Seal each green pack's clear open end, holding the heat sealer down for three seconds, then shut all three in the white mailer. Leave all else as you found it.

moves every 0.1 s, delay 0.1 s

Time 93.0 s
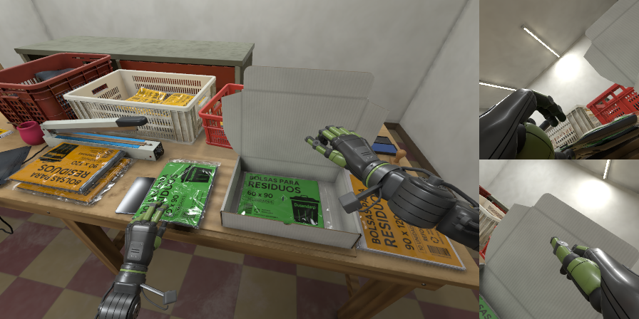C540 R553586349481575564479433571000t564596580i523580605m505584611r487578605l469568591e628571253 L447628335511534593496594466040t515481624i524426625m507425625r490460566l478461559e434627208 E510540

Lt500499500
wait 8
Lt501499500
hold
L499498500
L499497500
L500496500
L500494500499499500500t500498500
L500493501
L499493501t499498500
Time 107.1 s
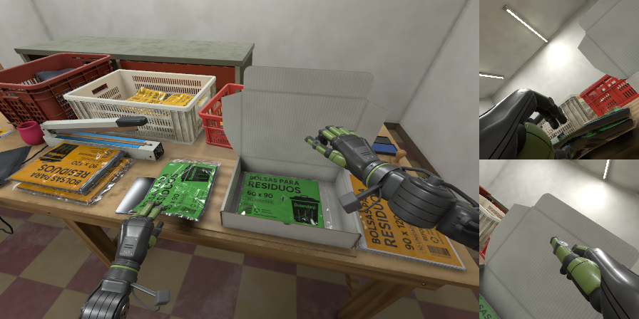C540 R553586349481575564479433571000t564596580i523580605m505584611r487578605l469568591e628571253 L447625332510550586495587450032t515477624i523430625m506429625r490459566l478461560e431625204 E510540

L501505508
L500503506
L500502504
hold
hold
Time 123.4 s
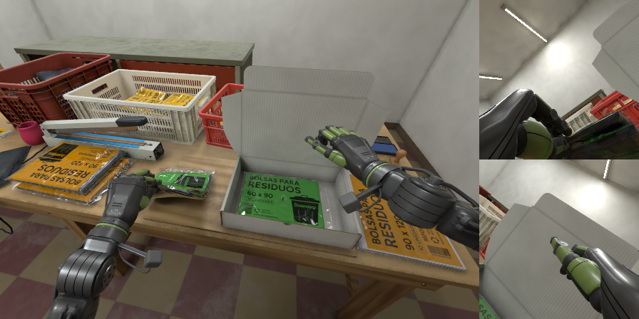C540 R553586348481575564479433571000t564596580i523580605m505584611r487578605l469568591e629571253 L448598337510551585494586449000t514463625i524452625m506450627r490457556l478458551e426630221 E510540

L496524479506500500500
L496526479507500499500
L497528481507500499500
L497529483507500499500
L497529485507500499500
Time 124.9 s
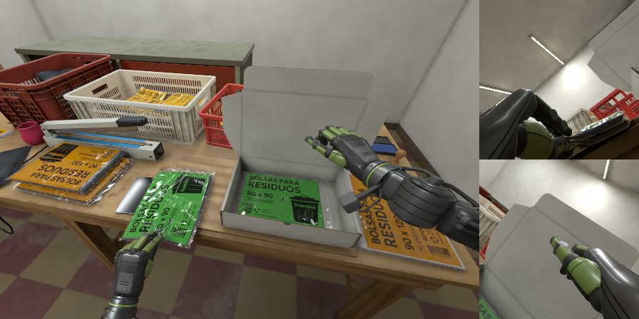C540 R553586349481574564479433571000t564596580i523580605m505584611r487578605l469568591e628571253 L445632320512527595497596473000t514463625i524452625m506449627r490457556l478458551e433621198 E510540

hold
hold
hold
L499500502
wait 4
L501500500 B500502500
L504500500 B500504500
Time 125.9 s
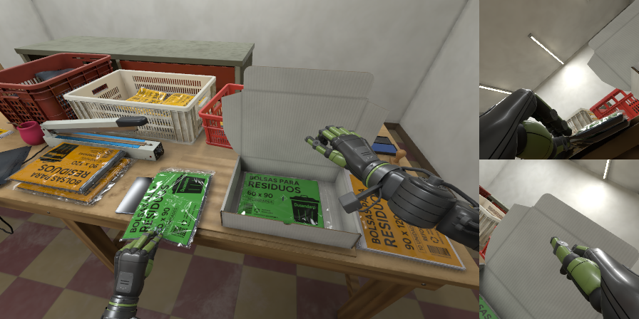C540 R553586349481574564479433571000t564596580i523580605m505584611r487578605l469568591e628571253 L445633321512528595496596473000t514463625i524452625m506449627r490457556l478458551e433621198 E510540

L505500499 B500506500
L506500499 B500507500
L508500499 B501509500
L510499499 B501511500
L512499499 B500512500
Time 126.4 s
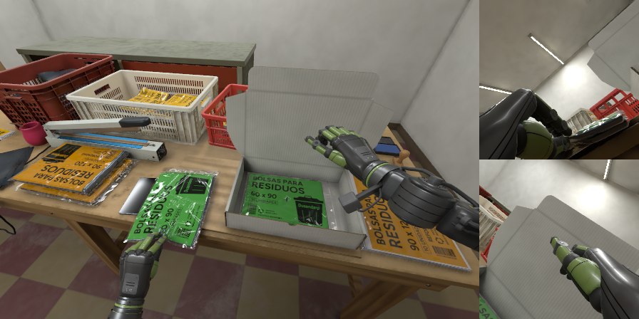C540 R553585349481574564479433571000t564596580i523580605m505584611r487578605l469568591e629571253 L449633320512528595496596473000t514463625i524452625m506449627r490457556l478458551e435622198 E510540

L513500498 B500513500
L513500497 B501514500
L514500497 B501515500
L515500497 B501516500
L516500497 B501516500
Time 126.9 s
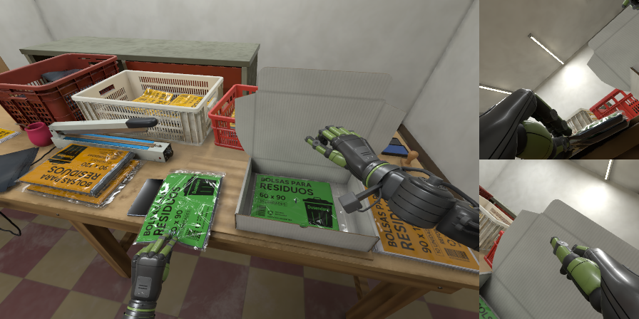C540 R553586349481574564479433571000t564596580i523580605m505584611r487578605l469568591e629571253 L457633318512528595496596473000t513463625i524452625m506449627r490457556l478458551e441622196 E510540

L515500497 B500516500
L515499498 B500516500
L515499497 B501515500
L513500498 B501514500
L513500498 B500513500
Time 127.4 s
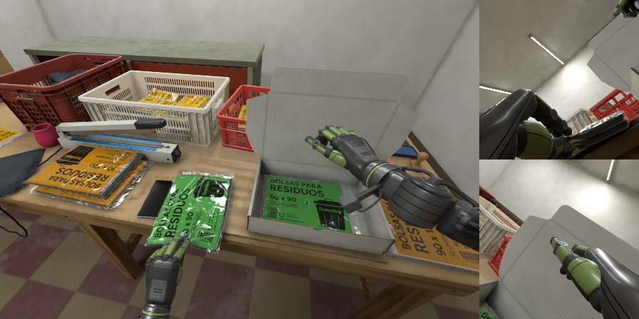C540 R553585349481574564479433571000t564596580i523580605m505584611r487578605l469568591e629571253 L465632316512527595497596473000t513463625i524452625m506449627r490457556l478458551e446621195 E510540

L512500498 B500512499
L511500498 B501511499
L508500499 B501509500
L506499500 B500508501
L505499499 B500506500
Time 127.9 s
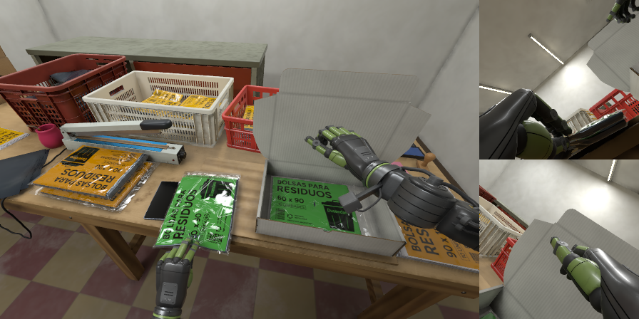C540 R553585349481575564479433571000t564596580i523580605m505584611r487578605l469568591e629571253 L471633315512528595497596473000t513463625i524452625m506449627r490457556l478458551e450621194 E510540

L504499499 B500504500
hold
hold
hold
hold
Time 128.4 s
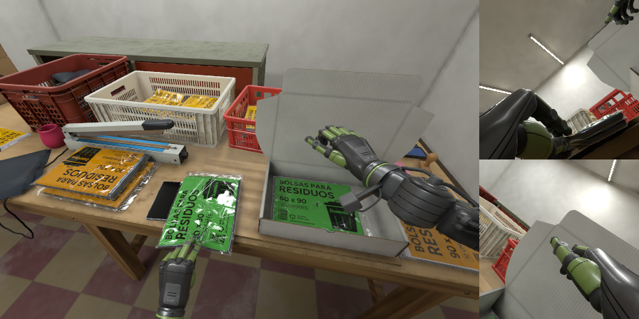C540 R553586349481574564479433571000t564596580i523580605m505584611r487578605l469568591e628571253 L473633315512528595497596473000t513462625i524452625m506448628r490457556l478458551e451620194 E510540

Rt499501499i500507504m500504502r500501501
Rt497503497i501528509m500520508r499509506l499503502
Rt494506496i502546504m500542508r498532509l497518508
Rt495506495i503551489m500557494r497549502l495536506
Rt495504497i503535484m500547484r497550490l494543497
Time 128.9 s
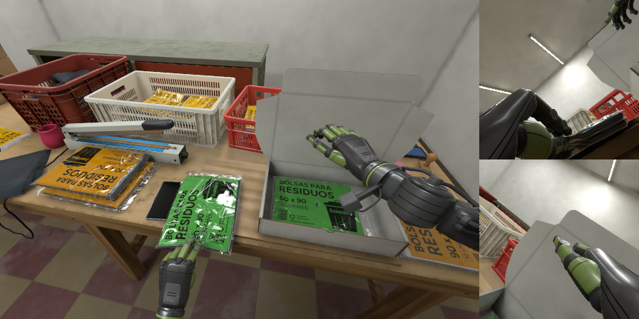C540 R553586349481574564479433571001t561600577i525617613m505615621r485599615l467579597e628571253 L472632315512528595497596473000t513462625i524452625m506448628r490457556l478458551e451620194 E510540

Rt496503499m500525485r498533485l495533490
Ri500503497m500507494r499512492l497515492
Rt498498503i496489510m500494505l499505496
Rt499486509i490461526m499458520r501475515l500494505
Rt492473513i491430527m500411505r504431513l505463514
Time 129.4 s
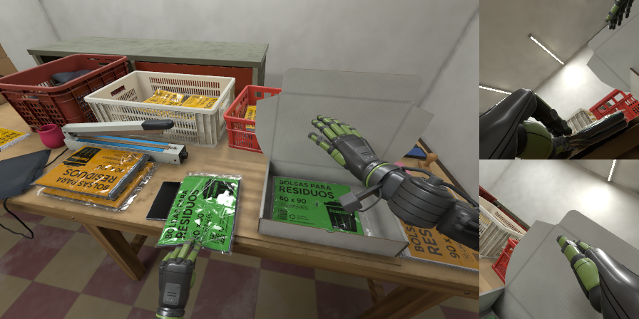C540 R553586349481574564479433571024t557602577i524636605m505646609r483639603l461618590e628571253 L472632315512528595497596473000t513463625i524452625m506449627r490457556l478458551e451620194 E510540

Rt479461509i495422515m502405468r506406479l513428497
Rt464457497i499446502m502437454r506427453l516430467
Rt469458494i501474497m502479466r503468452l506458461
Rt471458491i500490498l505490471
Rt472458490i500493498
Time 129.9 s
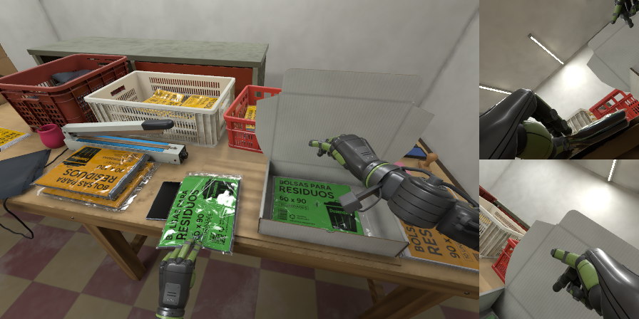C540 R553586349481574564479433571000t552587590i515561628m506544580r490540571l476538567e628571253 L472632315512528595497596473000t513463625i524451625m506450627r490457556l478458551e451620194 E510540

Rt474460491i499493498m500499498r500500497l501500495
Rt473458490i498495498m500500495
Rt483456484r500500499
Rt489465494i498497499
Rt495488500i497502501
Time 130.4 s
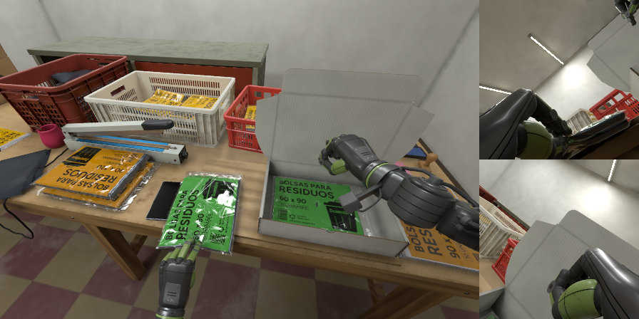C540 R553586349481574564479433571000t531556582i518544623m506543575r490540566l478539560e628571253 L472633315512528595497596473000t511462625i524453625m506449627r490457556l478458551e451620194 E510540

Rt495490500i496504501
Rt495489500i496506501
Ri496507500
Rt495489502i495509503
Ri495511501
Rt494491502i495512501
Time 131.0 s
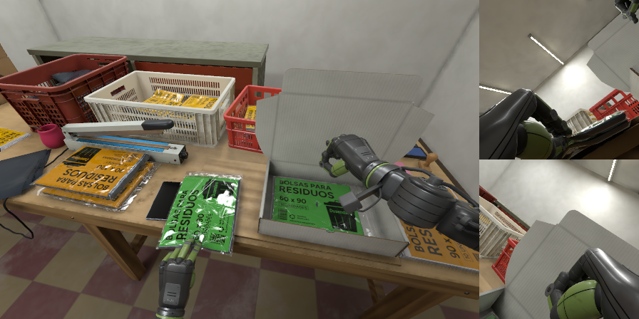C540 R553586349481574564479433571000t532552581i519537620m506543574r490540566l478539560e628571253 L472632315512528595497596473000t511462625i524453625m506449627r490457556l478458551e450620194 E510540

Rt495491501i494513501
Rt497494500i496508501
Rt499497499i496504500
Rt498499499
Ri497501500
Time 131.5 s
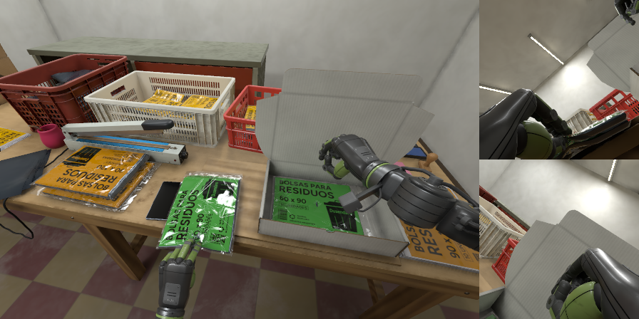C540 R553586349481574564479433571000t526542583i517550622m506543574r490540566l478539560e628571253 L472632315512528595496596473000t511462625i524453625m506450627r490457556l478458551e450620194 E510540

Rt498501499
Rt498501499
Rt497501499
Rt498501499
hold
hold
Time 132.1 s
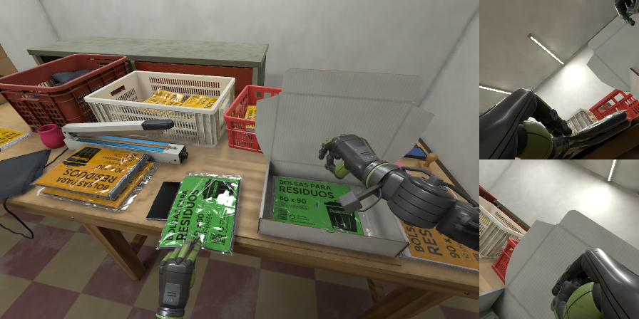C540 R553586349481574564479433571000t522543581i517552622m506543574r490540566l478539560e628571253 L472632315512527595497596473000t512463625i524452625m506450627r490457556l478458551e451620194 E510540

hold
Lt504484495
Rt499501499
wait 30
R493503502499500500500
R484508504498499499500
R473515508496499498500
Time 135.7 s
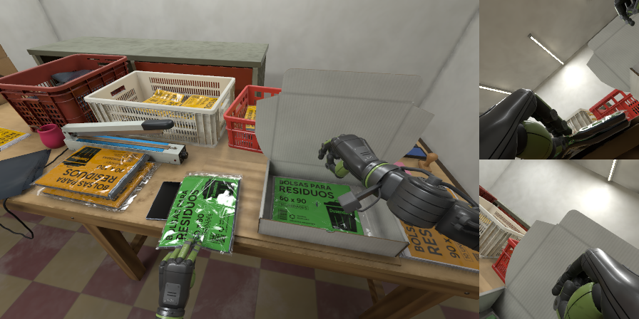C540 R552586349481575564479434572000t521544580i517552622m506543574r490540566l478539560e628571254 L472632315512527595496596473000t511462625i524452625m506449627r490457556l478458551e450620194 E510540

R464520511495499498500
R458524512494498498500
R457525512493498498500e472510535
R457526513493498498500e469509534
R460527515494498498500e467509531
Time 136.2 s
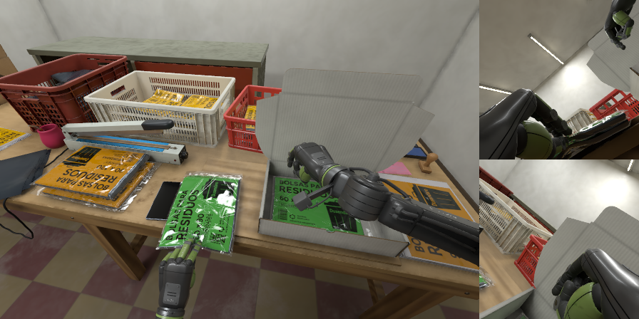C540 R534598354482581555474442577000t521544580i517552622m506543574r490540566l478539560e616578271 L472633315512528595497596473000t511462625i524452625m506449627r490457556l478458551e451620194 E510540

R465530517493498498500
R471532519493498497500
R475534521493498497500
R477534521493498497500
R481532517494499498500
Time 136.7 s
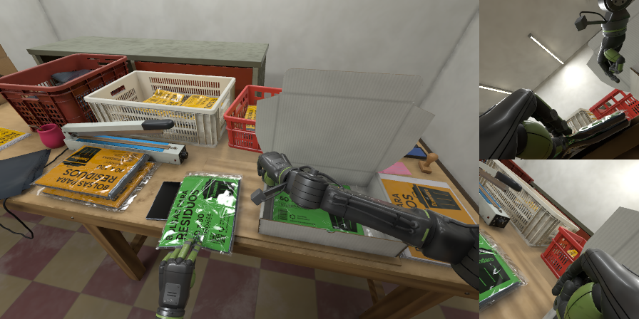C540 R516615363484589543469454583000t521544580i517552622m506543574r490540566l478539560e599582284 L473633315512528595497596473000t512462625i524452625m506449627r490457556l478458551e451620194 E510540

R485529513495499498500
R490525508497500499500e484505506
R493519504499500499500
R496514502499500500500
R497509500
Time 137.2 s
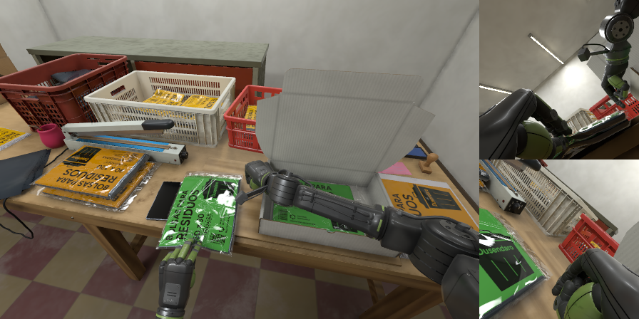C540 R508631369487593535466462586000t521544580i517552622m506543574r490540566l478539560e588586289 L473633315512528595497596473000t512462625i524452625m506449627r490457556l478458551e451620194 E510540

R499504500500500500500
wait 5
R501499500
hold
hold
hold
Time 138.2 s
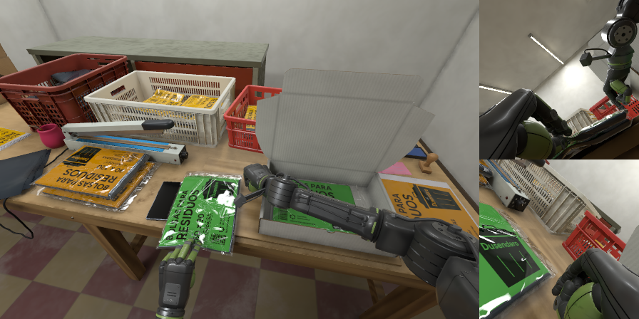C540 R508633369486593535466463586000t521544580i517552622m506543574r490540566l478539560e587587289 L473633315512528595497596473000t511461625i524452625m506449627r490457556l478458551e451620194 E510540

R499500499
R497500499
R493501498
R490502497
R488501498
R487500499
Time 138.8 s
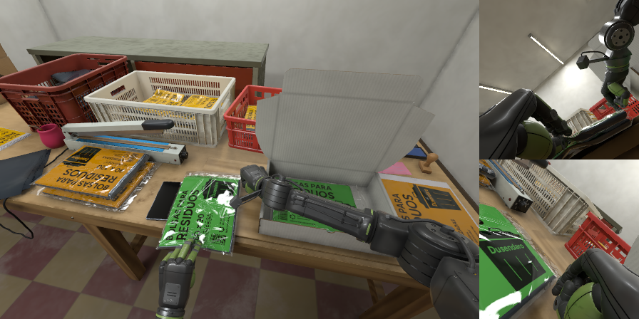C540 R504634368486593535466463586000t521544580i517552622m506543574r490540566l478539560e585588289 L473633315512528595497596473000t511461625i524452625m506449627r490457556l478458551e451620194 E510540

R486500500i498499500
R485500500i498498502
R486499500i499497502
R488499499i499496501
R492499500i500496499
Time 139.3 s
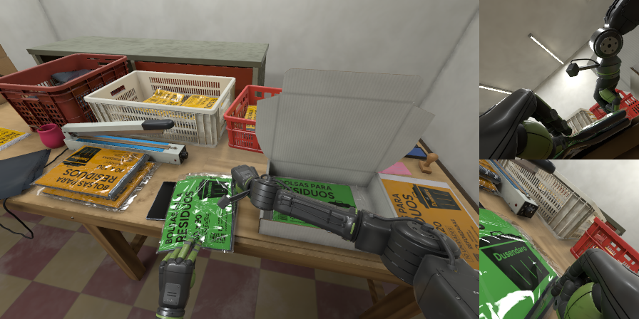C540 R497634368486593535466463586000t521544580i517551625m506543574r490540566l478539560e579590291 L473633315512528595497596473000t512461625i524451625m506450627r490457556l478458551e451620194 E510540

R494499500i500496499
hold
Ri500497499
Ri501496498
hold
